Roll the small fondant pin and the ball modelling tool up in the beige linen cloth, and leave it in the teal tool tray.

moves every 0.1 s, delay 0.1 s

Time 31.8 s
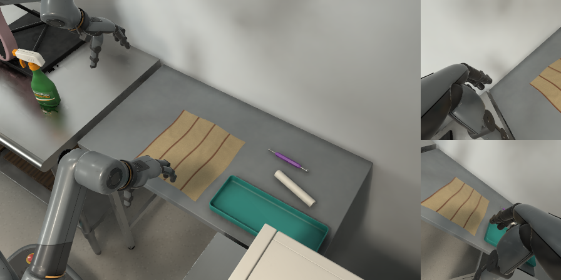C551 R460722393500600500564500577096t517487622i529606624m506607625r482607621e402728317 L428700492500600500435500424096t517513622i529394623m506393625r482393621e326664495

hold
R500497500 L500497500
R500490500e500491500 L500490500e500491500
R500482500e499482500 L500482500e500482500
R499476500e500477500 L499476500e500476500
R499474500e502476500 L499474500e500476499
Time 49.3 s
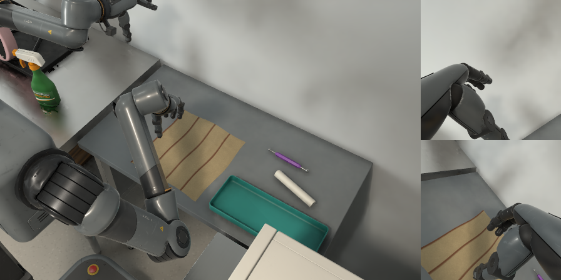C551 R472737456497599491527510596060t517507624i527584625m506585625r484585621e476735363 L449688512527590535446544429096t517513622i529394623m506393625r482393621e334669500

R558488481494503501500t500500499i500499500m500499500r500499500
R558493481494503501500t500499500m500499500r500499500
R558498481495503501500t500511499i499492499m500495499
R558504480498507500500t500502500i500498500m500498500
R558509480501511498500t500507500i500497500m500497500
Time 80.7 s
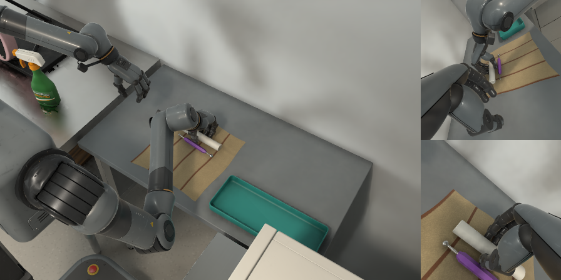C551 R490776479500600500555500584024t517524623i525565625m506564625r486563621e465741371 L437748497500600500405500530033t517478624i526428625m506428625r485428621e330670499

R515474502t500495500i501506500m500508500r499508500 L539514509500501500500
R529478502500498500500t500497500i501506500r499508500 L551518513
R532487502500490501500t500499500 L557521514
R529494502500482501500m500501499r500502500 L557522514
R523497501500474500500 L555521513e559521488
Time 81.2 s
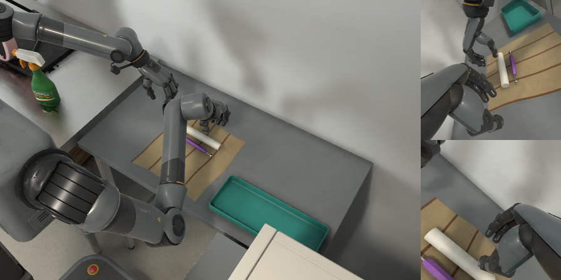C551 R501766480499600500546501589034t517521623i526571625m506572625r485573621e471737373 L461757503499600499405500531033t517478624i526428625m506428625r485428621e352680501

R519498500500469500500 L551518512
R518499500500467500500 L539514509
R518500501500467501500 L525510506
R519500502500467501500 L512505504
R519500502500467500500 L503502502501500499500
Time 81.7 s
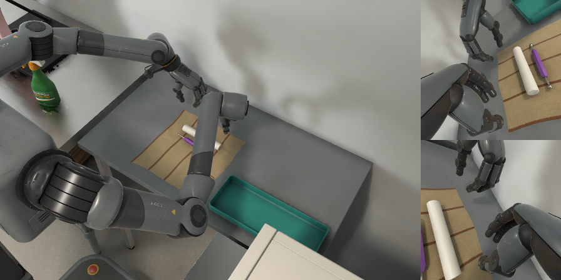C551 R512766481500600499489501599034t517521623i526572625m506572624r485573621e485727374 L482765507499600499405500531033t517478624i526428625m506428625r485428621e378690493

R519500501500467500500
R518500501500468501500
R515500501500473501500
R511500501500480500500
R505500500500489500500
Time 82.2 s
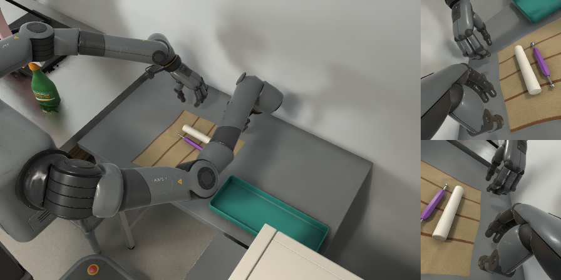C551 R522766482499600500436500577034t517521623i526572625m506572624r485573621e491709393 L482765508500600500405500531033t517478624i526428625m506428625r485428621e379690492

hold
hold
hold
R497510496500501499500 L498510497500501500500
R493520493500502499500 L497520495500502500500
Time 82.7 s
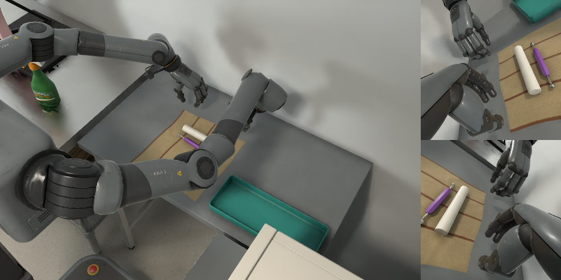C551 R522766482500600500434500575034t517521623i526572625m506572624r485573621e490708395 L482765508500600500405500532033t517478624i526428625m506428625r485428621e379690492

R494525494500502499500 L497524495500502500500
R498523497 L499522498
R499520499 L500520500
R500516500 L500516501
R500509501 L500509500
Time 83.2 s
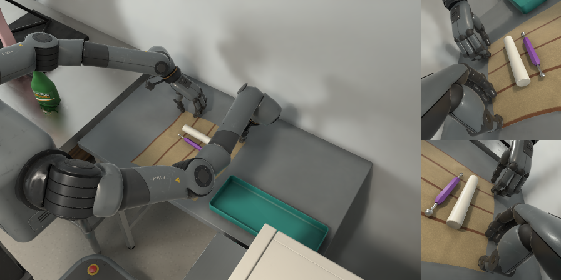C551 R520778479501600500435501576034t517521623i526572625m506572624r485573621e488713392 L481777506500600500406500534033t517478624i526428625m506428625r485428621e381697489

hold
hold
R501505499i500502500 Lt500501500
Rt500503500i500499500m500498500r500496500 Lt500497500i500503500m500503500r500503500
R500504500t500505500i500497500m500496500r501494500 L501502500t500495500i500505500m500505500r500505500
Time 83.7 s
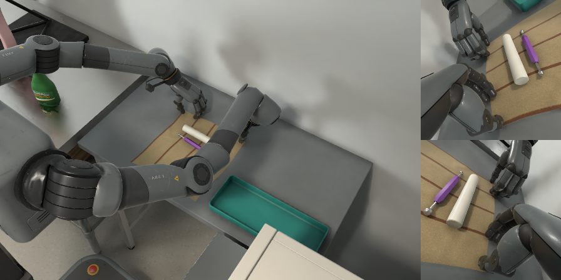C551 R520779480501600501435500576033t517522623i526570624m506571624r485572621e488713394 L481778506500600500406500534033t517478624i526429625m506429625r485428621e382698488

R499503501m500496500r501494500 L503502500i500505500m500505500r500505500
R499503502t500504500m500496500r501494500 L504502499t500495500i499505500m500505500r500505500
R499503502t500504500i500497500m500496500r501494499 L504502499500500500500t500495500i499505500m500505500r500505500
R499503502i500498501m500496500r501494499 L504502499t500495500i499505500m500505500r500505500
R498503503t500504500i500498501m500496500r501494500 L504502499t500494500i499506500m500505500r500505500
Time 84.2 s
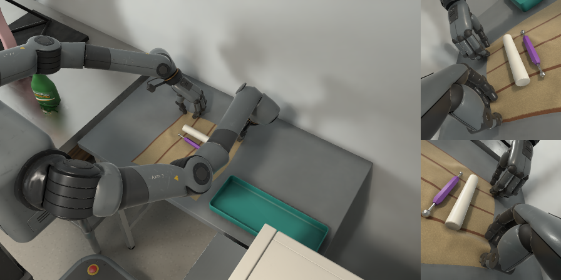C551 R519779481501600500435500576021t516527623i525565624m506565624r486562621e488713394 L482778505500600500406500534019t517473624i525437625m506437625r486437621e383698487

R498503503t500504500i500497500m500496500 L504502500t500494500i499506500m500505500r500505500
R499503503t500504500i500497500m500496500r500495500 L504502500t500494500i499506500m500505500r500506500
R499503503t500504500i500497500m500496500r500494500 L504502499t500493500i499506500m500505500r500506500
R499503502t500505500m500496500r500495500 L504502499t500493500i499506500m500505500r501506500
R498503502t500505500i500497501m500495500r500495500 L504502499t501492499i499507499m500506500r501506500
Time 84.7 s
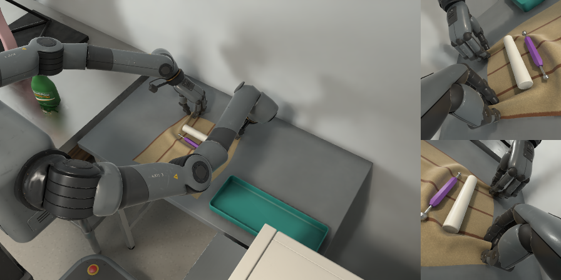C551 R518779482501600500435501576011t516532624i525560624m506559624r487554621e487713395 L484778505500600500406500534005t516466624i524445625m506444625r487445621e385698486

R498503503t501505500i500497501m500495500r501494500 L504502499t501492499i499506498m500506499r501506500
R498503503t501505500i500496500m500495500 L504502499t500493500m500506500r500505499
R498503502t500505500i500496500m500495500 L503502499t500496499i500502500m500501500
R499502501t500505500i500496500m500495500 L502502500t502482494i499510497m500505498
Rt500506500i500496500m500495500 L501501500t504469486i498518492m500509495
